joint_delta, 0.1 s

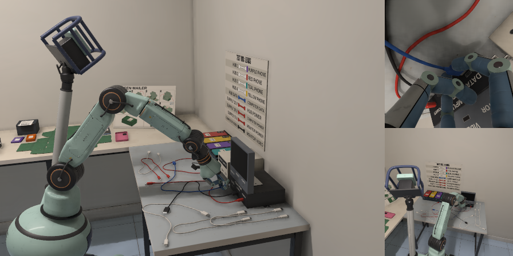R joints 16 18 96 24 29 -38, 599 -130 21, 47 1 -88, 88 9 47, 23, tips 0 29 102, 14 5 136, -14 4 136. Torso joints 74. Base. Camera 171 -1407 710, 22 93 -30, 97 -24 -2

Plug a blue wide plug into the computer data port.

R502507490504505492485i490499495m510499495 B500500500
